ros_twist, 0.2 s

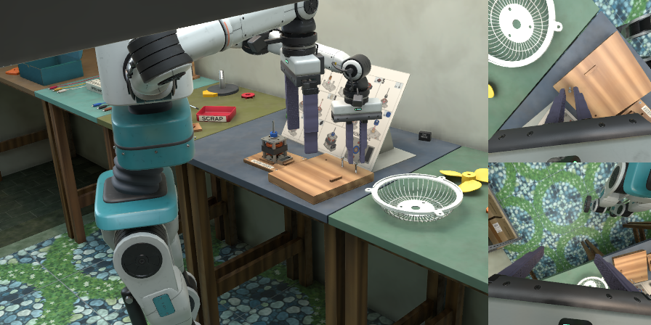R 331 -386 319, 0 0 -100, 0 100 0, 128. L 584 20 69, 0 0 -100, -99 14 0, 21. Base. Camera 46 -1541 771, 13 91 -39, 98 -17 -6

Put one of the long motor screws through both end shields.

right_twist: {linear: {x: 0.000, y: 0.000, z: 0.000}, angular: {x: 0.00, y: 0.00, z: 0.00}}
right_gripper: {position: 0.128}
left_twist: {linear: {x: -0.001, y: 0.002, z: -0.023}, angular: {x: 0.00, y: 0.00, z: 0.00}}
left_gripper: {position: 0.021}
cmd_vel: {linear: {x: 0.000, y: 0.000}, angular: {z: 0.00}}
